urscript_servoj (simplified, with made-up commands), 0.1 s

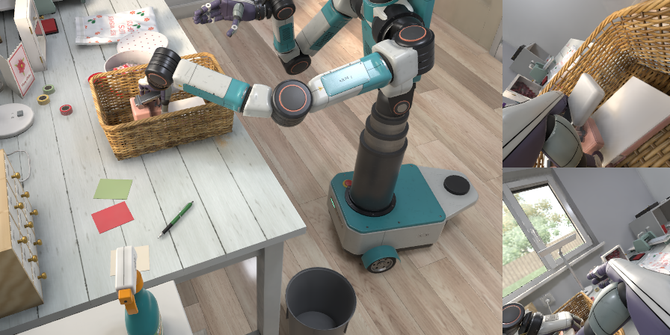R joints 40 15 -22 142 -3 -77 95, 560 -63 988, 68 70 -21, 73 -64 22, 93, tips 15 -10 122, 21 103 119, 4 105 123, -13 105 119, -28 101 98. L joints 88 16 -52 51 83 -79 -55, 733 60 813, 12 3 -99, -19 98 0, 52, tips 14 -15 122, 21 -82 123, 4 -82 123, -12 -82 120, -28 -99 100. Torso joints 206. Camera 664 1208 1670, -11 -70 -70, -99 17 -1
right: servoj([0.7028, 0.2535, -0.3830, 2.4736, -0.0515, -1.3499, 1.6648])
right: rq_move(0)
right: set_thumb([0.015, -0.010, 0.122])
right: set_index([0.021, 0.103, 0.119])
right: set_middle([0.004, 0.105, 0.123])
right: set_ring([-0.013, 0.105, 0.119])
right: set_little([-0.028, 0.101, 0.098])
left: servoj([1.5386, 0.2837, -0.9053, 0.8868, 1.4444, -1.3733, -0.9641])
left: rq_move(112)
left: set_thumb([0.014, -0.015, 0.122])
left: set_index([0.021, -0.082, 0.123])
left: set_middle([0.004, -0.082, 0.123])
left: set_ring([-0.012, -0.082, 0.120])
left: set_little([-0.028, -0.099, 0.100])
set_torso([0.206])

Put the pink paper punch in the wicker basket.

left: servoj([1.5417, 0.2869, -0.9027, 0.8888, 1.4446, -1.3787, -0.9613])
left: rq_move(70)
left: set_thumb([0.014, -0.006, 0.122])
left: set_index([0.021, -0.091, 0.122])
left: set_middle([0.004, -0.091, 0.123])
left: set_ring([-0.012, -0.092, 0.120])
left: set_little([-0.029, -0.103, 0.098])
